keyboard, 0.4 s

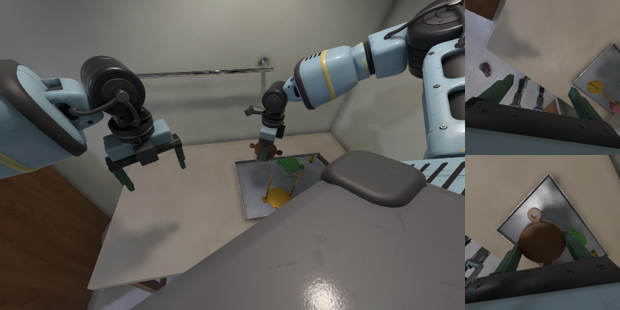R 124 440 460, -1 100 0, 36 0 93, 80. L -177 318 253, 0 100 0, 84 0 54, 110. Base. Camera 1411, 0 71 70, 100 0 0

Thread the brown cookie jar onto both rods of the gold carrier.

R> d50 r26 s64 q24 x10
